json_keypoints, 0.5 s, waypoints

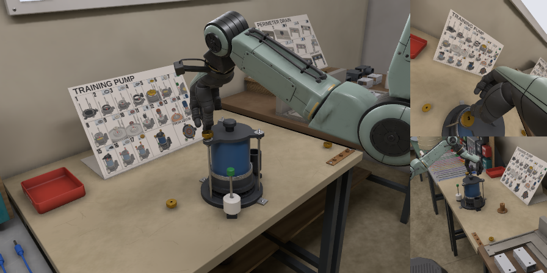R 567 96 206, 0 1 -100, 96 -29 0, 28, tips 22 37 147, 31 84 150, 8 84 149, -13 49 80. Base. Camera -97 508 516, 78 -48 -40, -54 -84 -6
{"arm": {"points": [567.0, 95.7, 325.5, 544.4, 103.4, 205.5, 590.4, 89.5, 205.5], "thumb": [21.7, 37.1, 147.1], "index": [30.9, 84.1, 149.5], "middle": [8.1, 84.5, 149.4], "ring": [-13.3, 48.7, 79.6]}, "base": [0.0, 0.0, 0.000]}

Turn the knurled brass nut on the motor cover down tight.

{"arm": {"points": [540.6, 105.4, 324.4, 511.2, 114.6, 204.4, 570.0, 97.1, 204.4], "thumb": [16.6, 23.2, 149.1], "index": [30.9, 83.6, 149.5], "ring": [-13.5, 49.0, 78.9]}, "base": [0.0, 0.0, -0.001]}
